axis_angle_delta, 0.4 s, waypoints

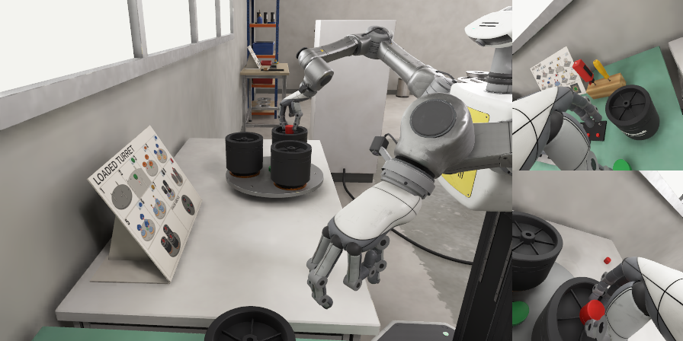R 561 -391 197, 0 0 -100, 77 -64 0, 24, tips 15 30 133, 26 70 135, 5 70 135, -11 47 60. L 502 549 235, 0 0 -100, -84 -54 0, 71, tips 12 -8 134, 26 -94 135, 7 -94 136, -11 -44 71. Base. Camera 601 964 568, 6 -92 -38, -100 -6 0

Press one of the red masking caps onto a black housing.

right position: -0.1 0.0 -0.1; gripper: 2.8; thumb: 0.0 -0.2 -0.1; index: 0.0 0.2 0.0; middle: 0.0 0.2 0.0; ring: 0.0 0.0 0.0
left position: 0.0 0.0 0.0; gripper: 7.1; thumb: 0.0 0.0 0.0; index: 0.0 0.0 0.0; middle: 0.0 0.0 0.0; ring: 0.0 0.0 -0.1
base: 0.0 0.0 0.0
